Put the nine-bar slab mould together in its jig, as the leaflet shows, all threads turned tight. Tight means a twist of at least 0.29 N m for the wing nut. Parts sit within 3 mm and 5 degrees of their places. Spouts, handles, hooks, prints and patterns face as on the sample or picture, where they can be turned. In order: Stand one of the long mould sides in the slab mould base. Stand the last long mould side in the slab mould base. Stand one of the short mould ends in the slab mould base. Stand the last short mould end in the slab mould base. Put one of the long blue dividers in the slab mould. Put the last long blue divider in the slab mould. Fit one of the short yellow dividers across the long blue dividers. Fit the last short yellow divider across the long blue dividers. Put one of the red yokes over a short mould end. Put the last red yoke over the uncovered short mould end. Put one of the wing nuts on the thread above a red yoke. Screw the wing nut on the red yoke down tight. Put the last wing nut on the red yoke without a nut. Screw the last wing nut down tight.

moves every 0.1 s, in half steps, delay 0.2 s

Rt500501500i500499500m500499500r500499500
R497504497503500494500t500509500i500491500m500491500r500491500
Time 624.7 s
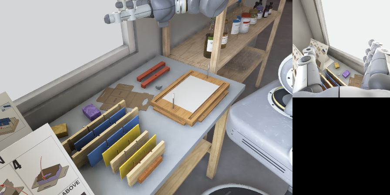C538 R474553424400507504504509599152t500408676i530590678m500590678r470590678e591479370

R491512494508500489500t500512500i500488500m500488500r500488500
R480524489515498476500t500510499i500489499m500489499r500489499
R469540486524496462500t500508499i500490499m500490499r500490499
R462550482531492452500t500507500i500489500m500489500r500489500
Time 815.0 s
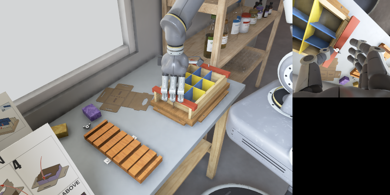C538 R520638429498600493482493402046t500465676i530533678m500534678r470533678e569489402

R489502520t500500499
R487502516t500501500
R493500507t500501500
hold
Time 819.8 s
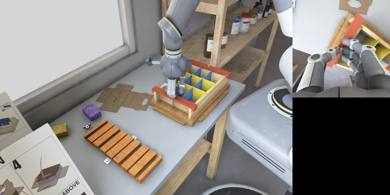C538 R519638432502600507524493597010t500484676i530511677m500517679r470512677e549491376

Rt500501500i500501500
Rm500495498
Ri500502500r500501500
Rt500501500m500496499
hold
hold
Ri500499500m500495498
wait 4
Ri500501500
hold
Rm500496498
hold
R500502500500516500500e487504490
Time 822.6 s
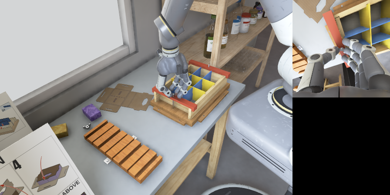C538 R518638432506600503592493538013t500483676i530511677m500518679r470513677e539496368

hold
hold
hold
hold
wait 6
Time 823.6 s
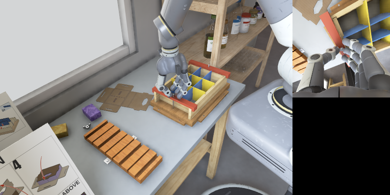C538 R518638432507600502593493535012t500483676i530511677m500518679r470513677e538497368

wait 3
R501500501500490500500t500502500m500496499
R504500501500478500500t500501500m500499500
R504500501500466500500t500498500i500502500m500502500r500502500
R503500500500454500500t500497500i500503500m500504500r500503500
R500500500500450500500t500495500i500505500m500505500r500505500
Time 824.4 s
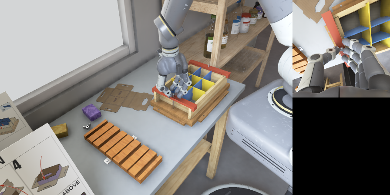C538 R518638432506600502590493543012t500483676i530511677m500517679r470513677e539496368

R500500500500450500500t500492500i500510500m500508500r500509500
R500500500500460500500t500485500i500517501m500514500r500516501
R500500500501472501500t500486500i500516501m500511500r500515501
R500500500500484500500i500511500r500511500
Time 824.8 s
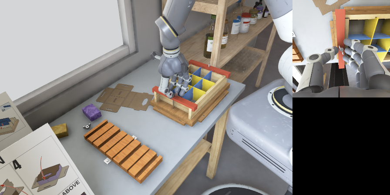C538 R519638432505600505568493573022t500478676i530517677m500523679r470518677e543494372

Rr500505500
R500500500
Ri500501500m500500499
hold
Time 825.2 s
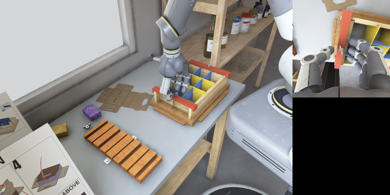C538 R519638433504600505557493582045t500465676i530532678m500533679r470533678e544493373

hold
R501500501500504500500t500510499i500492500m500491500r500491500
R501500501500506500500t500513499i500489500m500488500r500488500
R500500500500510500500t500513500i500488500m500488500r500488500
R500500500500518500500t500512500i500488500m500488500r500488500
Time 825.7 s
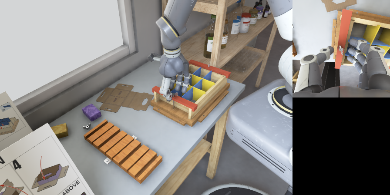C538 R519638433504600505559493581043t500466676i530531678m500532678r470531678e544493373

R500500500500530500500t500503499i500499499m500498499r500498499
R500500500500544500500t500512496i500494498m500493498r500493498
R500500500500560500500t500502500i500499500m500499500r500499500
R501500501500570500500t500510497i500494499m500495499r500494499e469522472
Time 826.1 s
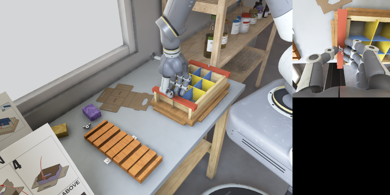C538 R519638433505600505570493571015t500480676i530518678m500518678r470518678e543494372

R499500501501572499500t500517492i500491497m500491497r500490497
R496500501501564499500t500525487i500487495m500486495r500487495
R499500501500540500500m500483494
Rt500521489i500495498m500483494
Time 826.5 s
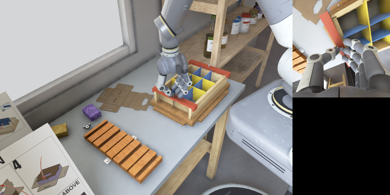C538 R518638432507600502595493529012t500484674i530513676m500518678r470512676e536498366

Rt500519491i500500501r500499500
Rt500517491i500502501m500484494r500502500
Rt500512494m500488496
R506500500501498501500t500504498i500500499m500496499r500501500
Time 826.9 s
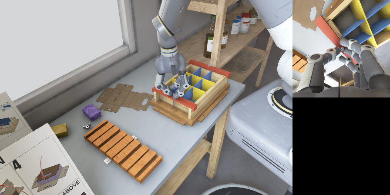C538 R518638433507600501599492514012t500486674i530505673m500521678r470503673e534500365

R508498500501488501500t500499500m500501500
R507492501499480501500t500498500i500501499m500502500r500501500
R504484501499474501500t500498499i500503500m500504500r500502500
R501472501500472500500t500497499i500505500m500505500r500504500
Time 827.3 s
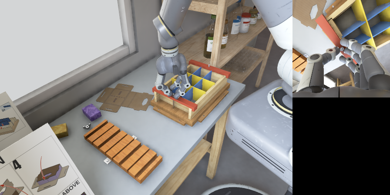C538 R518638432507600502597493522013t500484674i530505672m500520678r470505673e535499365

R501466499500476500500t500487500i500517503m500511500r500519503
R500478500500486500500t500484501i500521504m500511500r500523504
Rt500487502i500519505m500506500r500520504
hold
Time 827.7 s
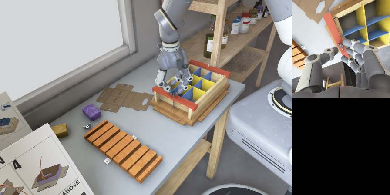C538 R519632432506600503592493540030t500476674i530516674m500529678r470516675e542495365

R500500500i500506501r500506501
R499500499500498500500t500498500i500503500
R491500497500490500500
R479500496500478500500t500499500
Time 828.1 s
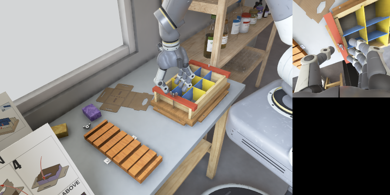C538 R519632433506600503591493541043t500467676i530531678m500533678r470531678e542494365

R462500493500460500500
R448500488500444500500
R435500487499434501500
R429500484499426501500
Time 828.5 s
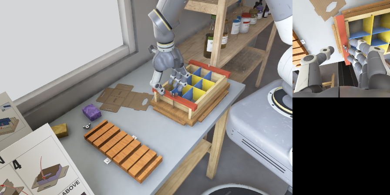C538 R512632431506600504579493561044t500466676i530532678m500533678r470532678e542494366

R428500485499424501500
R428500485499424501500
R428500485499424501500
R428500485499426501500
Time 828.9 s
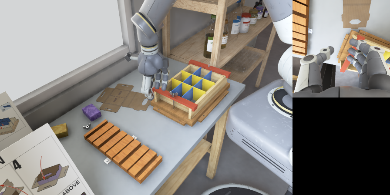C538 R497632428503600506534494594044t500466676i530532678m500533678r470532678e541495368

R428498485499426501500
R428498485499424501500
R428500485499424501500
R428502485499424501500
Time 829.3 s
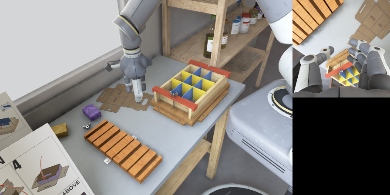C538 R480632425499600505476495597044t500466676i530532678m500533678r470532678e538498373

R426500487499424501500
R429500487500424500500
R428500485500424500500
R428500485499426501500e473528522
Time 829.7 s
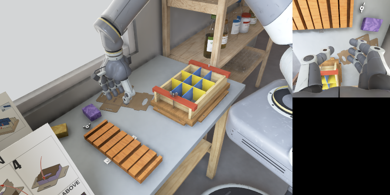C538 R464632422497600503426496567044t500466676i530532678m500533678r470532678e533502378

R426500487499424501500
R428500485499424501500
R429500487500424500500
R428500488500424500500
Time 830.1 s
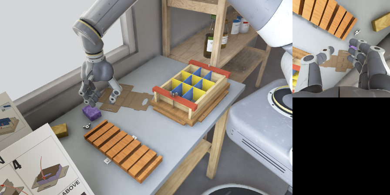C538 R447632418496600501401496515044t500466676i530532678m500533678r470532678e527509383

R426508487499424501500
R432522487500430503500
R456556491501454501500
R480586495501478501500
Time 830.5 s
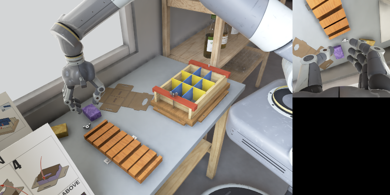C538 R431634415497600498409496458044t500466676i530532678m500533678r470532678e519520390

R494586500
R501566501
R503542500
R501524499
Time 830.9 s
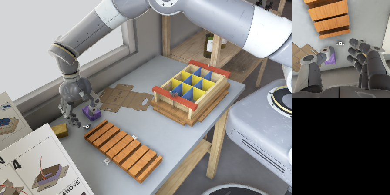C538 R427650414497600498417497444044t500466676i530532678m500533678r470532678e512532392

R500512500
R501504501
hold
hold
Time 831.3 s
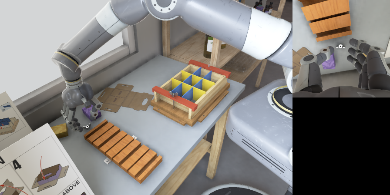C538 R427655414497600498417496444044t500466676i530532678m500533678r470532678e511535393

R500500500
hold
R500502500
R500508500
R500516500499498499500
R499522501
R500524503
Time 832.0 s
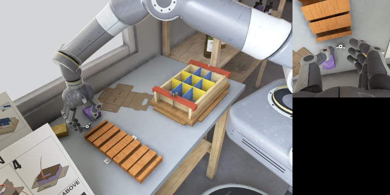C538 R427656414497600498417496444044t500466676i530532678m500533678r470532678e511536393

R500520500
R501514499
R500508500
R500504500
